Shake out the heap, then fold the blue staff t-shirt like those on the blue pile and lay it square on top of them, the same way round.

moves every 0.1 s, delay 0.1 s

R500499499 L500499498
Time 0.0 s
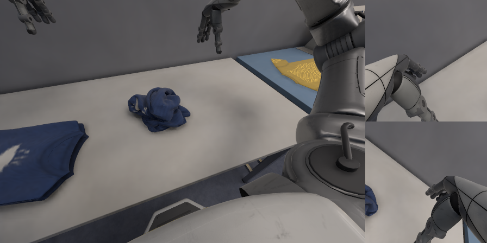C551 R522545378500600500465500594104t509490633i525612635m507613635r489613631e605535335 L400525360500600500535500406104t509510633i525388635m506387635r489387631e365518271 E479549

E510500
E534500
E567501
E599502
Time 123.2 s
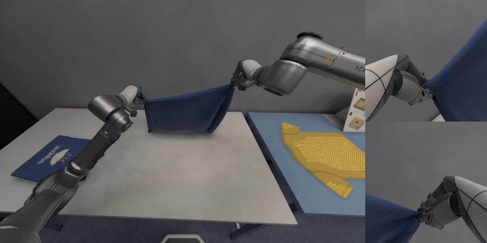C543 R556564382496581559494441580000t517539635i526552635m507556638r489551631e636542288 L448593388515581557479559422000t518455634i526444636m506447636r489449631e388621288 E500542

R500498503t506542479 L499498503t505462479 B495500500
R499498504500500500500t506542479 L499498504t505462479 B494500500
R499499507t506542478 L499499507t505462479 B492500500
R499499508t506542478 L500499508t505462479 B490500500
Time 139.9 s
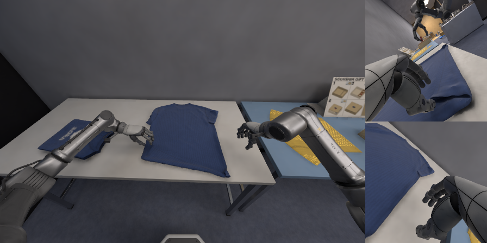C543 R573625347499600500493500600053t513516634i525585635m506585635r489586632e631609265 L447650366543590497410543503036t514476634i525424636m506423635r489422631e375608288 E500542

L507506503499513494500
L507506503499513494500
L507506504500514494500
L507506504500513494500
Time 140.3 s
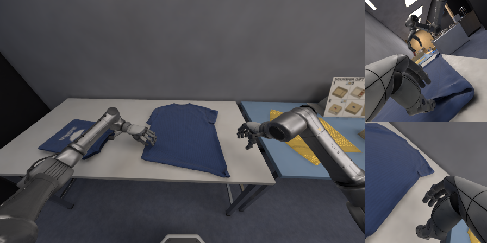C543 R573625347499600500493500600053t513516634i525585635m506585635r489586632e631609265 L450653367550586488416551519036t514476634i525424636m506423635r489422631e385609297 E500542

L506506502499508497500
L504507499
L502507498
L502507498
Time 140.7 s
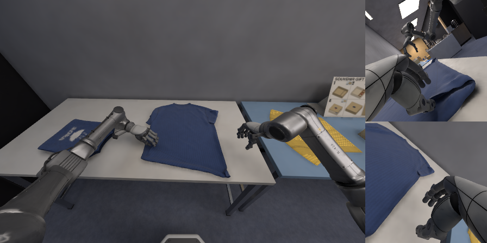C543 R573625347499600500493500600053t513516634i525585635m506585635r489586632e631609264 L452656368552584482421555527036t514476634i525424636m506423635r489422631e393608304 E500542

L503504498
L505501497
L506499497
L505500496
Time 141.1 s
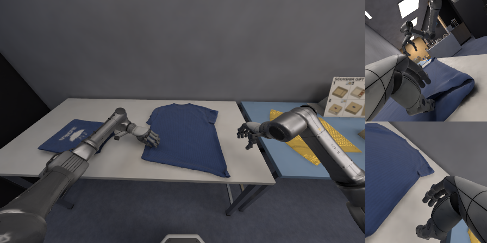C543 R573625347499600500493500600053t513516634i525585635m506585635r489586632e631609264 L454658367552584482421555527036t514476634i525424636m506423635r489422631e395609304 E500542

L505500496
L505499496
L506499497
L505500497
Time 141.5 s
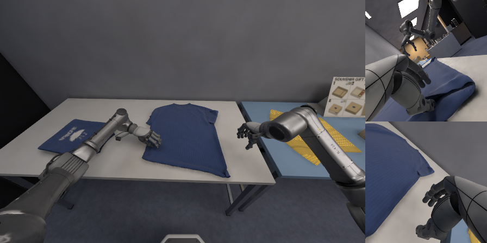C543 R573625347499600500493500600053t513516634i525585635m506585635r489586632e631609265 L456658366551584482421554527036t514475634i525424636m506423635r489422631e394610303 E500542

L503499497
L501499498
hold
hold
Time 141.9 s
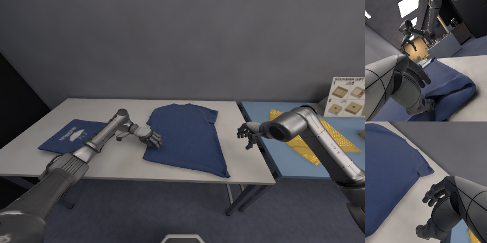C543 R573625347499600500493500600053t513516634i525585635m506585635r489586632e631609265 L457658366551584482421554527036t514475634i525424636m506423635r489422631e395611303 E500542

Lt500500499
hold
L500499498
hold
Lt500500501
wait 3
Lt501497500i500505500m500504500r500504500
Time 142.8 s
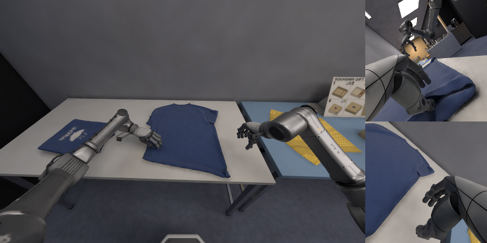C543 R573625347499600500493500600053t513516634i525585635m506585635r489586632e631609265 L457658365552584482421555527035t514475634i525424636m506423635r489422631e394611303 E500542

Lt501495500i500506500m500505500r500505500
Lt501495500i500506500m500505500r500505500
Lt501495500i500506500m500505500r500505500
Lt501496500i500506500m500505500r500505500
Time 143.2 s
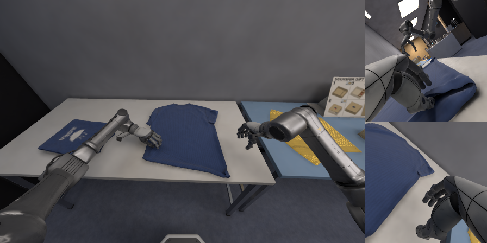C543 R573625347499600500493500600053t513516634i525585635m506585635r489586632e631609265 L457658365551584482421555527025t515470634i525430636m506428635r489428631e394611303 E500542

Lt501496500i500506500m500505500r500505500
Lt501496500i500507500m500505500r500505500
Lt501496500i500507500m500505500r500505500
Lt501495500i500507500m500505500r500505500
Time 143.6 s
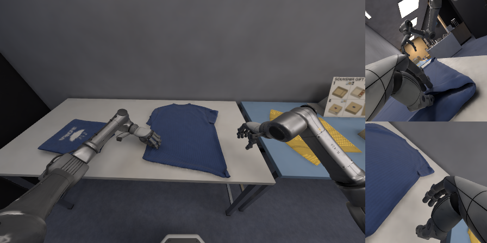C543 R573625347499600500493500600053t513516634i525585635m506585635r489586632e631609265 L457658365552584482421555527014t516466634i525438636m506435636r489434631e394611303 E500542

Lt501495500i500507499m500506500r500505500
Lt501495500i500507499m500506500r500505500
Lt501495500i500506499m500506500r500505500
Lt501495500m500506500r500505500
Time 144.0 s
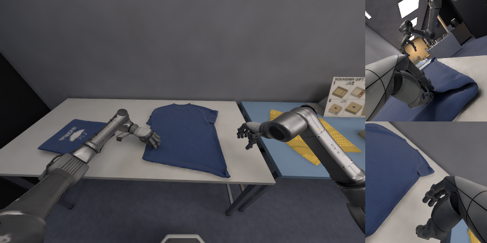C543 R573625347499600500493500600053t513516634i525585635m506585635r489586632e631609265 L457658365552584482421555527001t517460635i525445636m506442636r489440632e394611303 E500542

Lt501494500m500506500r500506500
Lt501493499m500505499r500506500
hold
Lt502482494i497511496m500506497
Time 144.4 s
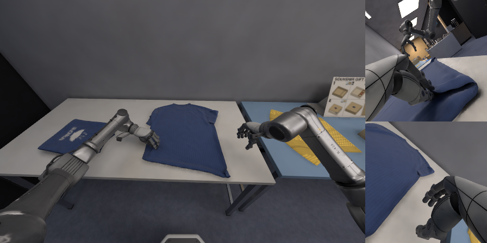C543 R573625347499600500493500600053t513516634i525585635m506585635r489586632e631609265 L457658365552584482421555527000t517459636i526446636m506446637r489447632e394611303 E500542

Lt504468486i494518492m499510494
Lt506458477i492524488m499514492
Lt506458477
Lt506459478i491521489
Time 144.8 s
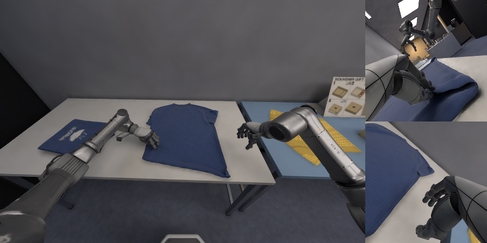C543 R573625347499600500493500600053t513516634i525585635m506585635r489586632e631609265 L457658365552584482421555527000t517457635i527448635m506448635r489448632e394611303 E500542

L501499498t505460478
Lt505460478
Lt505461478
L500499499t505461479
Lt505461479
Lt505461479
Lt505461479
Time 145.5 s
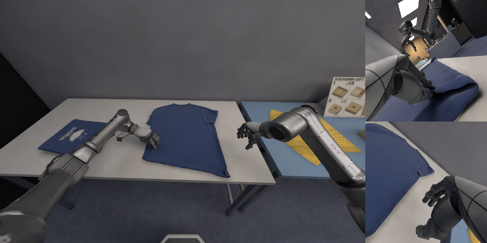C543 R573625347499600500493500600053t513516634i525585635m506585635r489586632e631609265 L458658365552584482421555527000t517456635i527447635m504451634r489449631e394611302 E500542

L501499499t505461479
Lt505461479
Lt505461479
Lt505461479
Lt505461479
Lt505461479
Lt505461479
L498497497501498501500t505461479e494497498
L496492494501495503500t505461479
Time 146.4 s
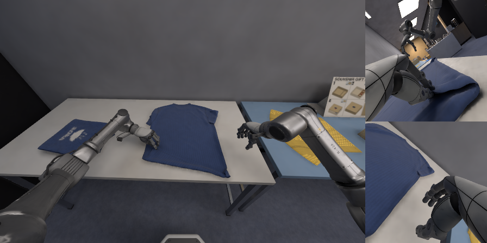C543 R573625347499600500493500600053t513516634i525585635m506585635r489586632e631609265 L458658365552584482421555527000t517456635i527447635m504451634r489449631e395611302 E500542

L494488491501493504500t505461479
L494487490501492504500t505461479
L494487490501492504500t505461479
L494487491501493504500t505461479
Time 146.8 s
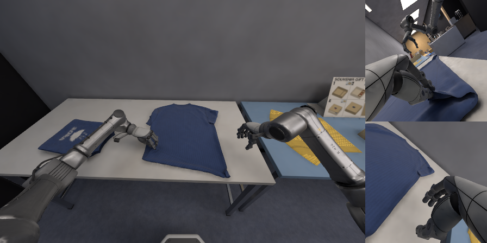C543 R573625347499600500493500600053t513516634i525585635m506585635r489586632e631609264 L456654363548587488415549520000t517456635i527447635m504451634r489449631e386611296 E500542

L494487491501493504500t505461479
L495487491502492504500t505461479
L496490492501494503500t505461479
L498495495500497501500t505461479m501509495
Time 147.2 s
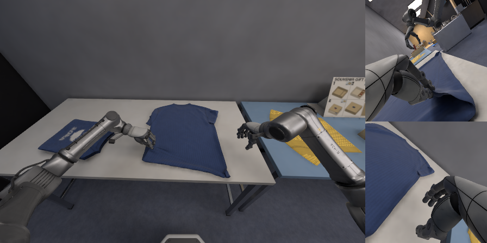C543 R573625347499600500493500600053t513516634i525585635m506585635r489586632e631609264 L454650360544590494411544513000t518455635i527447635m504451634r489449631e377609289 E500542

Lt505461479
Lt505461478i491523488
Lt505461478
Lt505461478
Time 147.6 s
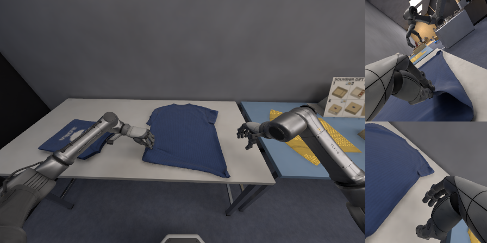C543 R573625348499600500493500600053t513516634i525585635m506585635r489586632e631609265 L453648359542591496410542509000t518455634i527447635m508450635r489449631e375609287 E500542

Lt505461478
Lt505461478
Lt505461478
Lt505461478
Lt505461478
Lt505461479
Lt505461479
Lt505461478
Lt505461478
Lt505461478
Lt505461479
Lt505461479
Lt505461478
Lt505461478
Lt505461478
Lt505461479
Lt505461479
Lt505461478
Lt505461478
Lt505461478
Lt505461479
Lt505461479
Lt505461478
Lt505461478
Lt505461478
Lt505461479
L499498498t505461479
L495496490501500504500t505461478
L491494480501500508500t505461478
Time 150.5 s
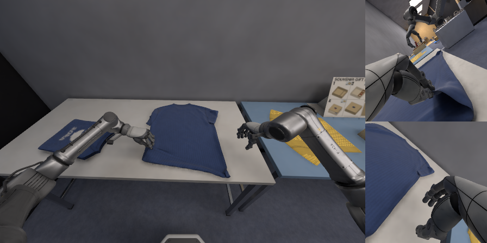C543 R573625347499600500493500600053t513516634i525585635m506585635r489586632e631609265 L453648359542591496410542509000t518455634i527447636m508450635r489448631e375609287 E500542

L489493475501500510500t505461479
L490493475501500510500t505461479
L490493476501500510500t505461479
L490495476500500509500t505461479
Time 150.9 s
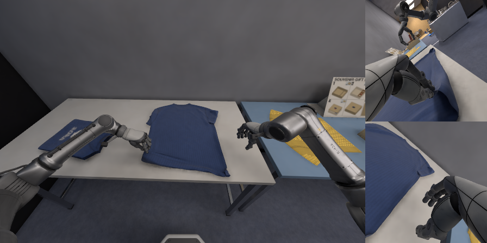C543 R573625347499600500493500600053t513516634i525585635m506585635r489586632e631609265 L449646350530595498405530510000t518455634i527447636m508450635r489448631e367604282 E500542

L491501476500500508500t505461479e486488489
L493507477500501507500t505461479
L494511477500501505500t505461479
L494511477500500505500t505461479
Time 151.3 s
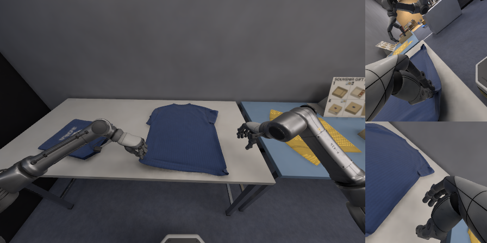C543 R573625348499600500493500600053t513516634i525585635m506585635r489586632e631609265 L444646341518598499402518510000t518455634i527446636m508450635r489448632e361599276 E500542

L493511477500500505500t505461479
L493511478500500506500t505462479
L496511482501500505500t505462479
L498510486501500504500t505462479
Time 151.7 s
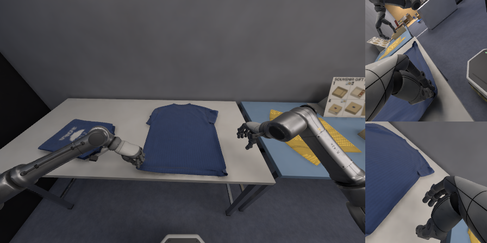C543 R573625348499600500493500600053t513516634i525585635m506585635r489586632e631609265 L441652332510599499401510510000t518455634i527446636m508450635r489448632e358598270 E500542

L498510488500500504500t505462479
L498510488500500504500t505462479
L498510488500500504500t505462479
L499509489500500504500t505462479
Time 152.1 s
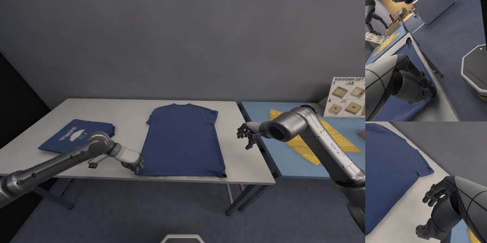C543 R573625348499600500493500600053t513516634i525585635m506585635r489586632e631609265 L440656326504600500401504510000t518455634i527446636m508450635r489448632e357598267 E500542

L499506492500500503500t505462479
Lt505462479
Lt505462479
Lt505462479
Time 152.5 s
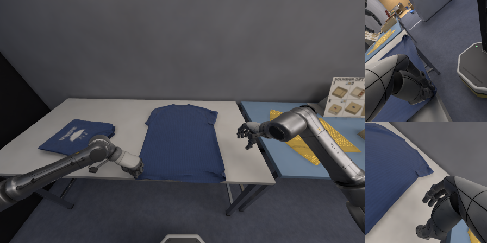C543 R573625348499600500493500600053t513516634i525585635m506585635r489586632e631609265 L439659324500600500401500510000t518455634i527446636m508450635r489448632e356599265 E500542

Lt505462479
Lt505462479
Lt505462479
Lt505462479
Lt505462479
Lt505462479
Lt505462479
Lt505462479
Lt505462479 B500500501
L501500500501501500500t505462479 B501499502
L502500500t505462479 B501499503
L503499500500501500500t505462479 B502499505
L503499499t505462479 B502498507
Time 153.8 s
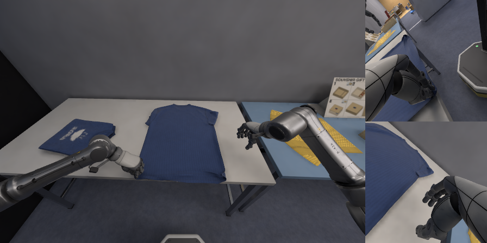C543 R573625348499600500493500600053t513516634i525585635m506585635r489586632e631609265 L440659324501600501401501511000t518455634i527446636m508450635r489448632e357599266 E500542

L503499499500502500500t505462479 B502498508
L504499500t505462479 B503497509
L505499500500502500500t505462479 B504497510
L506500500500502500500t505462479 B504497512
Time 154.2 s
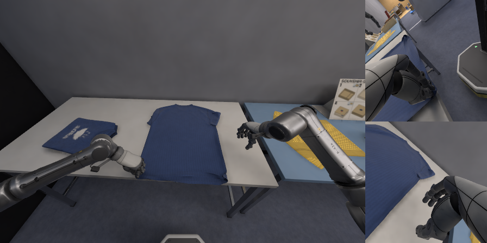C543 R573625348499600500493500600053t513516634i525585635m506585635r489586632e631609265 L441659324501600500401501513000t518455634i527446636m508450635r489448632e357600267 E500542

L506500500500503500500t505462479 B504497513
L506499500500503500500t505462479 B504496514
L507499500500503500500t505462479 B505495515
L508499500500503500500t505462479 B505495517
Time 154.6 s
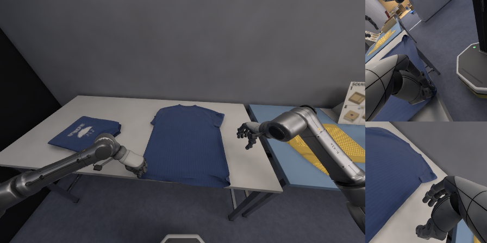C543 R573625348499600500493500600053t513516634i525585635m506585635r489586632e631609265 L444659324501600500401501517000t518455634i527446636m508450635r489448632e359601269 E500542

L508499500500503500500t505462479 B506495518
L508500500500504500500t505462479 B506495519
L509500499500504500500t505462479 B506495520
L509499499500504500500t505462479 B506494521
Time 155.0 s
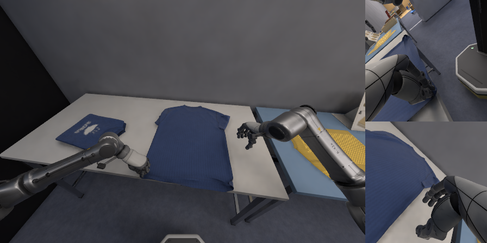C543 R573625348499600500493500600053t513516634i525585635m506585635r489586632e631609266 L447659325501600500402501521000t518455634i527446636m508450635r489448632e361602272 E500542

L509499499500504500500t505462479 B507494521
L510499500500504500500t505462479 B507494522
L511500500500505500500t505462479 B508494523
L511499499500505500500t505462479 B508493523
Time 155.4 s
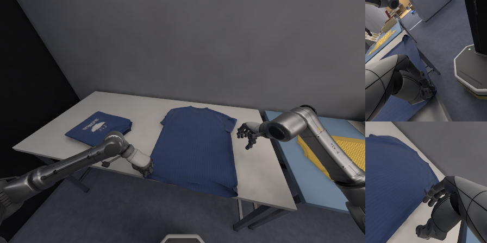C543 R573625348499600500493500600053t513516634i525585635m506585635r489586632e631609267 L451659325501600500404501527000t518455634i527446636m508450635r489448632e364604275 E500542

L511499498500505500500t505462479 B508493524
L511499498500505500500t505462479 B507493524
L511499498500505500500t505462479 B508493525
L511499498500504500500t505462479 B508493525
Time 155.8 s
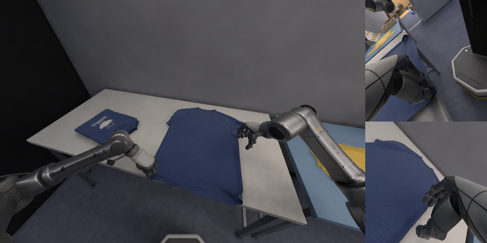C543 R573625348499600500493500600053t513516634i525585635m506585635r489586632e631609265 L456659324501600500406501535000t518455634i527446636m508450635r489448632e367605280 E500542

L511500498500504500500t505462479 B508493525
L511500498500505500500t505462479 B508493525
L511499497500505500500t505462479 B509493526
L511499497500505500500t505462479 B508493526
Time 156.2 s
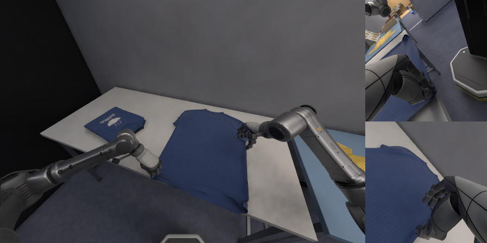C543 R573625348499600500493500600053t513516634i525585635m506585635r489586632e631609265 L461659324501600500409501541000t518455634i527446636m508450635r489448632e371607284 E500542

L511499498500505500500t505462479 B508493525
L511499497501505500500t505462479 B508493525
L511500496501505500500t505462479 B508493525
L511500496500505500500t505462479 B508494525
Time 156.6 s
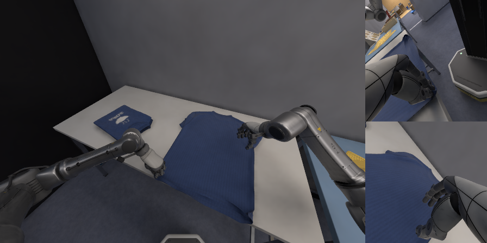C543 R573625348499600500493500600053t513516634i525585635m506585635r489586632e631609265 L466659323501600500412501548000t518455634i527446636m508450635r489448632e374608287 E500542

L510499497500505500500t505462479 B508494524
L509499497500505500500t505462479 B508493524
L510499496500504500500t505462479 B507493523
L510499495500504500500t505462479 B507494523
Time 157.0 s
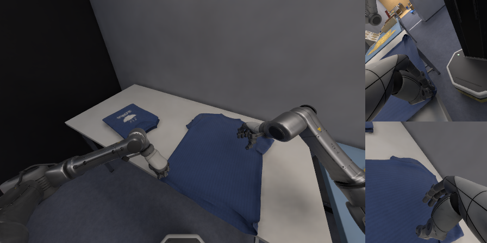C543 R573625348500600500493500600053t513516634i525585635m506585635r489586632e631609265 L471659322501600500416501554000t518455634i527446636m508450635r489448632e378609291 E500542

L509499496500504500500t505462479 B507494522
L508500496500504500500t505462479 B507494521
L508500496500504500500t505462479 B507495520
L507499496500504500500t505462479 B506495519
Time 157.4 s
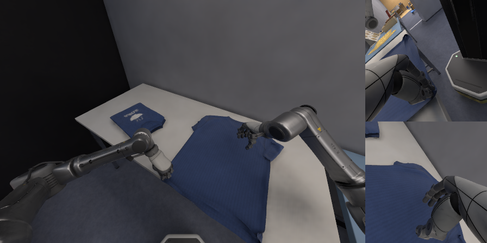C543 R573625348499600500493500600053t513516634i525585635m506585635r489586632e631609265 L475659320501600500419501559000t518455634i527446636m508450635r489448632e382610293 E500542

L507499496500504500500t505462479 B506495518
L507499496500503500500t505462479 B505495517
L506499496500503500500t505462479 B505495516
L505500497500503500500t505462479 B505496515
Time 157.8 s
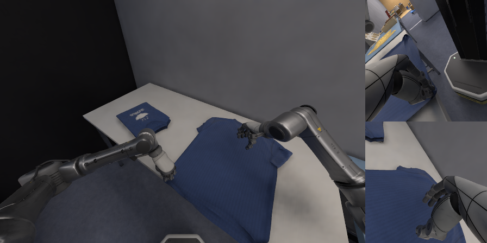C543 R573625348499600500493500600053t513516634i525585635m506585635r489586632e631609265 L478659319501600500423501563000t518455634i527446636m508450635r489448632e385611295 E500542

L505500497500503500500t505462479 B505496514
L504500497500502500500t505462479 B504497512
L504499496500502500500t505462479 B503497511
L504499496t505462479 B503497510
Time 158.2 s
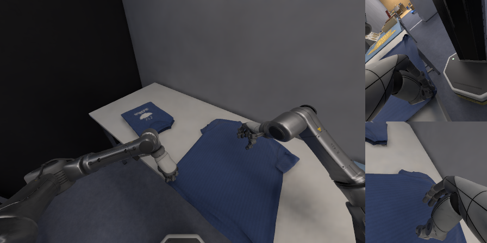C543 R573625347499600500493500600053t513516634i525585635m506585635r489586632e631609265 L480659318501600499425501566000t518455634i527446636m508450635r489448632e387611297 E500542

L503499497501502500500t505462479 B503497509
L502499498t505462479 B502498507
L501499499500501500500t505462479 B502499505
L500499498t505462479 B501499504
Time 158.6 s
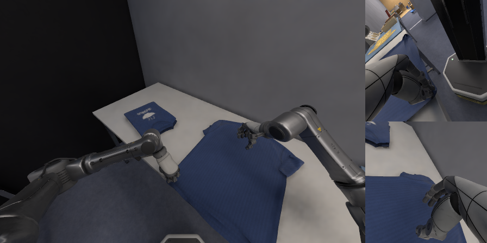C543 R573625347499600500493500600053t513516634i525585635m506585635r489586632e631609265 L482659317501600500427500568000t518455634i527446636m508450635r489448632e388611298 E500542

Lt505462479 B501499503
L500500499t505462479
Lt505462479
L500499499t505462479
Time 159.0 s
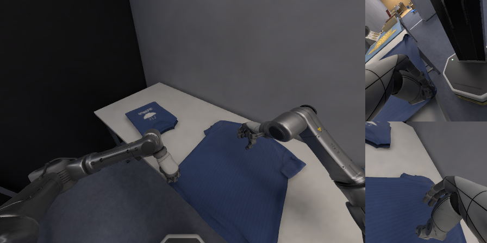C543 R573625348499600500493500600053t513516634i525585635m506585635r489586632e631609265 L482659317501600500427501569000t518455634i527446636m508450635r489448632e388612298 E500542

Lt505462479
Lt505462479
Lt505462479
Lt505462479
Lt505462479
Lt505462479
Lt505462479
Lt505462479
Lt505462479 E496501
Lt505462479 E477507
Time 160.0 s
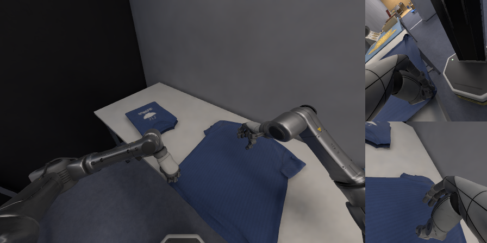C543 R573625348499600500493500600053t513516634i525585635m506585635r489586632e631609265 L482659317501600500427501569000t518455634i527446636m508450635r489448632e389612298 E500542

Lt505462479 E449514
Lt505462479 E425521
Lt505462479 E419522
Lt505462479 E437517
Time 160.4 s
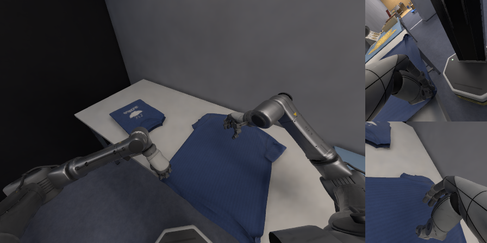C546 R553624359499600500477500597053t513516634i525585635m506585635r489586632e624608286 L468658314501600500417501556000t518455634i527446636m508450635r489448632e379611280 E491545

Lt505462479
Lt505462479
Lt505462479
Lt505462479
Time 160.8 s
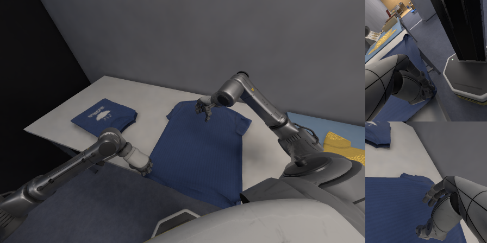C549 R524623368499600500456500590053t513516634i525585635m506585635r489586632e608607312 L451657306501600500407501537000t518455634i527446636m508450635r489448632e371609254 E478548

Lt505462479
Lt505462479
Lt505462479
R499499498 Lt505462479
R495500497499500502500 Lt505462479
R489500494496499506500e498502501 Lt505462479
R483501491494499510500e498501501 Lt505462479
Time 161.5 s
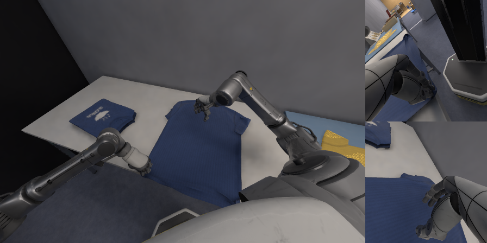C549 R523623368498600499456500590053t513516634i525585635m506585635r489586632e608607313 L451657306501600500407501537000t518455634i527446636m508450635r489448632e371609254 E478548

R477500488491499514500e497502501 Lt505462479
R471498485488500518500e495504500 Lt505462479
R466495483485501522500e494505500 Lt505462479
R461491482481502526500e494506500 Lt505462479
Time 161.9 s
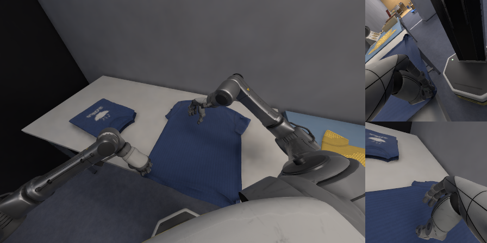C549 R513623363480597487455503589053t513516634i525585635m506585635r489586632e607608313 L451657306501600500407501537000t518455634i527446636m508450635r489448632e370609254 E478548

R459485483476503529500e493507500 Lt505462479
R460477486472506532500e492508499 Lt505462479
R462469492468510535500e493509498 Lt505462479
R467464501464513537500e492510497 Lt505462479
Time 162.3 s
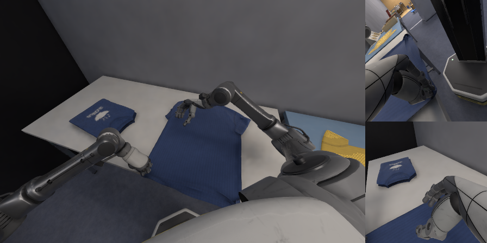C549 R494617356443572461456514589053t513516634i525585635m506585635r489586632e604610313 L451657306501600500407501537000t518455634i527446636m508450635r489448632e371609254 E478548

R474461515459516537500e491511497 Lt505462479
R483462531454519538500e490512497 Lt505462479
R492466548450523538500e489512498 Lt505462479
R502474563446525537500e487512499 Lt505462479
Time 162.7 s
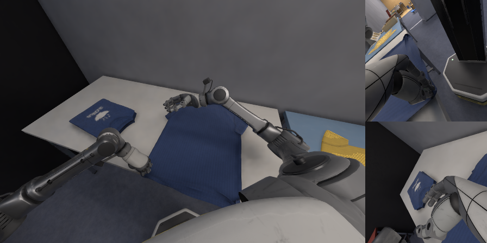C549 R482598362411506454461542582053t513516634i525585635m506585635r489586632e602613313 L451657306501600500407501537000t518455634i527446636m508450635r489448632e371609254 E478548

R508482574444525537500e483511502 Lt505462479
R510489578442525538500e478510507 Lt505462479
R507498577440523539500e473508511 Lt505462479
R503509573438520538500 Lt505462479
